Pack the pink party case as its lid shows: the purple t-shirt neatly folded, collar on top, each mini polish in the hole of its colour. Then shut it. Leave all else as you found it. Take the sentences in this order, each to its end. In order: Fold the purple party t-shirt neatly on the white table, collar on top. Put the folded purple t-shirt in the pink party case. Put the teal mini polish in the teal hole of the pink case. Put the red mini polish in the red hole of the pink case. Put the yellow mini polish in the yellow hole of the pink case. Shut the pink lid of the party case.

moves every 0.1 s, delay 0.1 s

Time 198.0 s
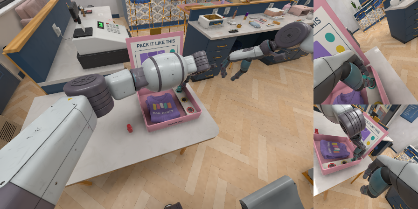C551 R595601381500600500423500564025t521535654i530581655m506581654e669534268 L538631397500600500537500407010t522457653i530428654m505425655e446570316 E480552

L500505500
L500506500
L500505500
L500505500
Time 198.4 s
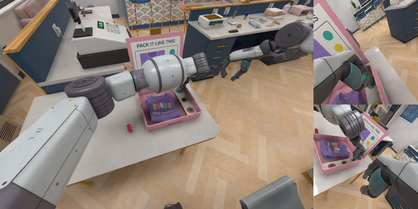C551 R595601381500600500423500564025t521535654i530581655m506581654e669534268 L538633397500600500537500407010t522457653i530428654m505425655e447572316 E480552

L500505500
L500504500
L500503500
L500501500
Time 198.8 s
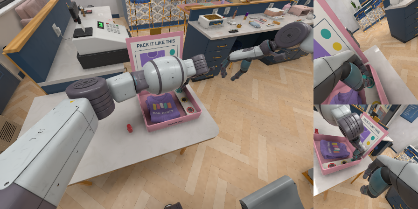C551 R595601381500600500423500564025t521535654i530581655m506581654e669534268 L538635397500600500537500407010t522457653i530428654m505425655e447573316 E480552

hold
hold
L500501500
L500503500
L500505500
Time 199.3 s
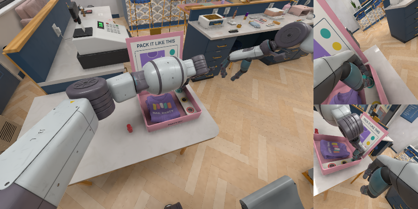C551 R595601381500600500423500564025t521535654i530581655m506581654e669534268 L538636397500600500537500407010t522457653i530428654m505425655e447573315 E480552

L500505500
L500505500
L500505500
L500505500
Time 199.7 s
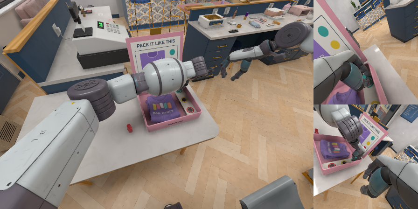C551 R595601381500600500423500564025t521535654i530581655m506581654e669534268 L538638397500600500537500407010t522457653i530428654m505425655e447574315 E480552

L500504500
hold
hold
L500501499t499494498i500502499m500505498
Lt500498500i500501500m500502500
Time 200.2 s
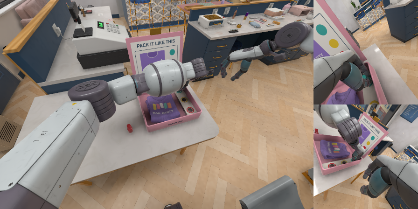C551 R595601381500600500423500564025t521535654i530581655m506581654e669534268 L538639397500600500537500407010t522457653i530428654m505425655e447575315 E480552

Lt500501500i500499500m500499500
hold
Lt500501500i500499500m500499500
Lt500501500i500498500m500499500
Lt500503500i500496500m500497500
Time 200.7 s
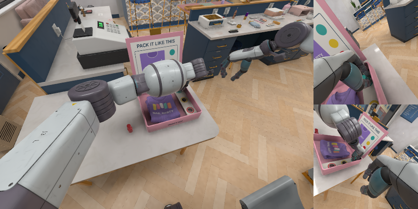C551 R595601381500600500423500564025t521535654i530581655m506581654e669534268 L538639397500600500537500407014t522459654i530426654m505424655e447575315 E480552

Lt500504500i500496500m500496500
Li500498500
Li500499501m500499500
L500499500
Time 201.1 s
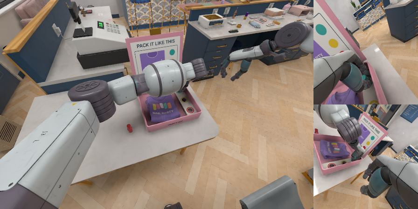C551 R595601381500600500423500564025t521535654i530581655m506581654e669534268 L538639397500600500537500407021t522463654i530423654m505420655e447575315 E480552

L500498500i500499500
L500496500t499500500m501501500
L500495500e499495502
L500494500e499494502
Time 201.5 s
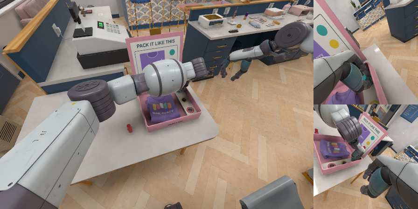C551 R595601381500600500423500564025t521535654i530581655m506581654e669534268 L538637397500600500537500407021t521463654i530422654m506421655e447574315 E480552

L500494500e499495502
L501493500i500499500
L500492499
L500490499t500501499i500499500m500499499
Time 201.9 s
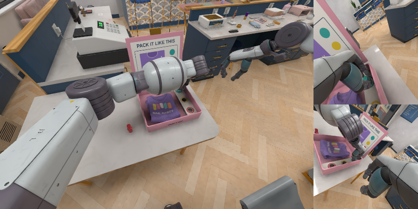C551 R595600381500600500423500564025t521535654i530581655m506581654e669534268 L538634397500600500537500407021t521463654i530421654m506421655e447572316 E480552

L500489499t500500499m500500499
L499486499t500501500i500499500m500498500
L498484498t500501500i500498500
L497484496t500502500
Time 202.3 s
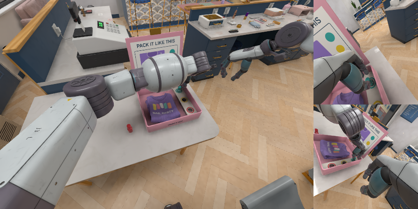C551 R595600381500600500423500564025t521535654i530581655m506581654e669534268 L537629396500600500537500407023t521464653i530420654m506420654e445570316 E480552

L498485494t500501500
L495488492500501500500t500502500i500499500m500499500e490492501
L492490490500502500500
L486492487499503500500i500499500m500498500
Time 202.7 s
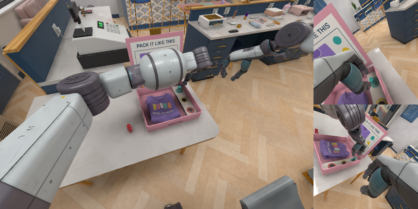C551 R595601381500600500423500564025t521535654i530581655m506581654e669534268 L535624393500600501536501407026t521466653i530419654m506419655e441567317 E480552

L482493483499503500500
L477494480499503500500t500501500i500499500
L475494476500503500500e464499494
L472496474499504500500t500502500i500499500m500499500e462498492
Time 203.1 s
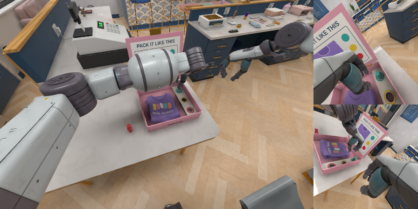C551 R595601381500600500423500564025t521535654i530581655m506581654e669534268 L527621385500600501532501405028t521466653i530418654m506417655e429568314 E480552

L471496473499504500500e461499490
L471497474499503500500i500498500m500499500e463500488
L471499474499503500500i500499500m500499500e465501488
L472500475499504500500e466501487
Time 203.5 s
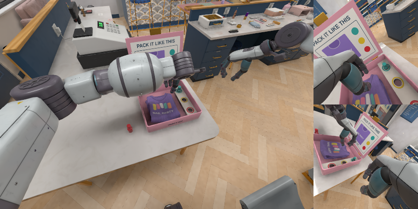C551 R595600381500600500423500564025t521535654i530581655m506581654e669534268 L515619375500600501527501404031t521468653i530416654m506416655e413567310 E480552

L473501476499504500500t501501500i500499500m500499500e467501486
L474500476499504500500e468500485
L473500475499504501500e468500484
L473501474499504501500e468500483
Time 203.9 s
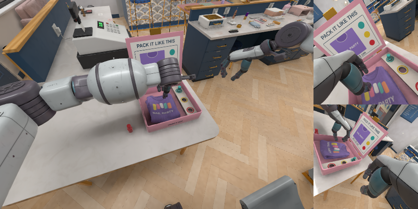C551 R595600381500600500423500564025t521535654i530581655m506581654e669534268 L504619364500600501521501402033t522469653i530415654m506415655e399568304 E480552

L472501475499504500500t500501500m500499500e468499481
L472501475499503500500e467499480
L472501475499503500500e468499479
L473501476499504500500e469499478
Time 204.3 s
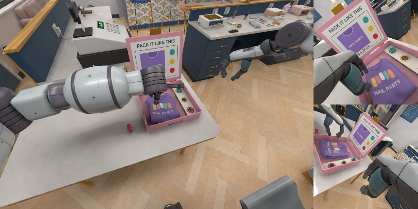C551 R595600381500600500423500564025t521535654i530581655m506581654e669534268 L493620354500600501516501401034t521469653i530415654m506414655e386567295 E480552

L474500477499504500500i500499500e470497477
L475502477499503500500e472498477
L476502478499503500500e473498477
L477502480499504500500e475498477
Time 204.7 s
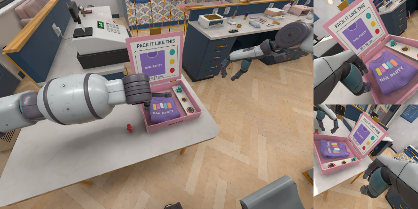C551 R595600381500600500423500564025t521535654i530581655m506581654e669534268 L482620343500600500510500401034t521469653i530414654m506414655e374567286 E480552

L479501481500504500500t500501500m500499500e477497477
L481501482500503500500e479496479
L483501483499503500500
L485502485499503500500
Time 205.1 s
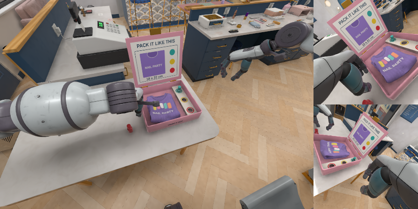C551 R595600381500600500423500564025t521535654i530581655m506581654e669534268 L475620337500600500506500400035t521470653i530414654m506414655e365565277 E480552

L486503487
L486505488500502500500
L488506489
L489508490
